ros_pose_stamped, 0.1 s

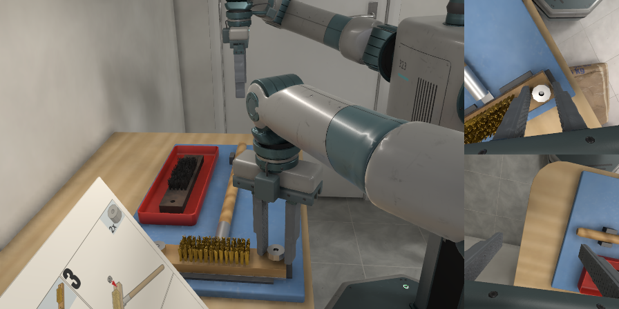R 444 -346 169, 0 0 -100, 20 98 0, 128. L 482 239 60, 0 0 -100, -79 61 0, 38. Camera 613 765 505, -11 -89 -44, -99 14 -4
right_pose: {position: {x: 0.4435, y: -0.3456, z: 0.1687}, orientation: {x: -0.099, y: -0.995, z: 0.001, w: 0.002}}
right_gripper: {position: 0.1280}
left_pose: {position: {x: 0.4819, y: 0.2386, z: 0.0601}, orientation: {x: 0.441, y: -0.897, z: -0.001, w: 0.002}}
left_gripper: {position: 0.0380}

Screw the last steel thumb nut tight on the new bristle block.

right_pose: {position: {x: 0.4435, y: -0.3455, z: 0.1688}, orientation: {x: -0.099, y: -0.995, z: 0.001, w: 0.002}}
left_pose: {position: {x: 0.4819, y: 0.2393, z: 0.0605}, orientation: {x: 0.718, y: -0.696, z: 0.001, w: -0.001}}
